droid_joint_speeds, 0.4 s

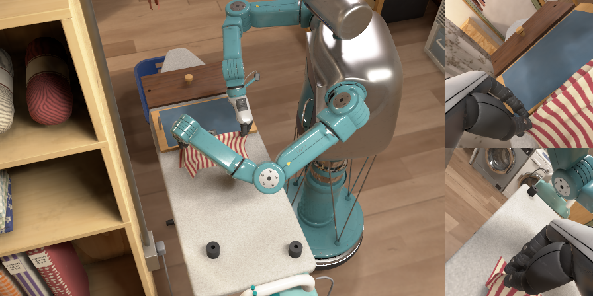R joints 91 11 -91 101 93 -53 -16, 357 109 965, 0 0 -100, -22 98 0, 0, tips 14 36 125, 22 48 125, 5 48 126. L joints 63 30 -39 82 77 -84 -38, 559 163 965, -1 0 -100, -32 95 0, 0, tips 18 -47 123, 21 -61 125, 4 -45 125. Torso joints 302. Base. Camera 439 1228 2224, 0 -64 -77, -100 1 -1

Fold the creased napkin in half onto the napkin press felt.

[-0.15, 0.50, -0.09, 0.18, 0.06, 0.08, -0.41, 1.00, 0.000, 0.000, 0.000, 0.000, 0.000, 0.000, 0.000, 0.000, 0.000, 0.04, -0.44, -0.20, -0.37, -0.26, 0.25, 0.02, 1.00, 0.000, 0.000, 0.000, 0.000, 0.000, 0.000, 0.000, 0.000, 0.000, 0.000, 0.000, 0.000, 0.000]
